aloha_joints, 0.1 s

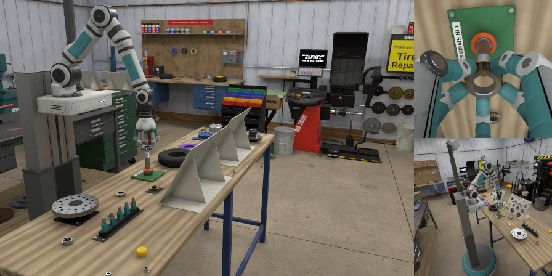R joints -10 34 125 0 21 68, 468 76 161, 0 0 -100, 54 -84 0, 36, tips 0 -26 146, 25 -8 146, 16 21 146, -15 20 146, -24 -8 146. Torso joints 936. Base. Camera 1384 -1345 670, -37 89 -27, 92 39 1
[-0.180, 0.590, 2.176, 0.005, 0.375, 1.178, 0.22, 0.000, -0.026, 0.146, 0.025, -0.008, 0.146, 0.016, 0.021, 0.146, -0.015, 0.020, 0.146, -0.024, -0.008, 0.146, 0.936, 0.000, 0.000, 0.000]

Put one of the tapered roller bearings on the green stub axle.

[-0.187, 0.632, 2.165, 0.007, 0.343, 1.184, 0.13, 0.000, -0.014, 0.141, 0.010, -0.002, 0.139, 0.010, 0.007, 0.139, -0.008, 0.010, 0.140, -0.010, -0.007, 0.140, 0.936, 0.000, 0.000, 0.000]
